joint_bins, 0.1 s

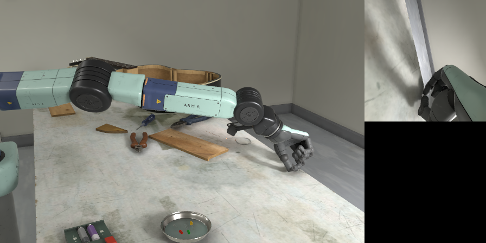R joints -59 85 37 17 -22 37 -67, 383 819 0, 46 23 -86, -45 89 0, 0, tips 17 37 106, 19 53 107, 6 43 74, -10 40 65, -21 39 59. Camera 1204 205 473, -89 31 -32, 33 94 -1

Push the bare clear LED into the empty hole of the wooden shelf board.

128 128 128 128 128 128 128 0 128 128 128 128 128 128 128 128 128 128 128 128 128 128 128
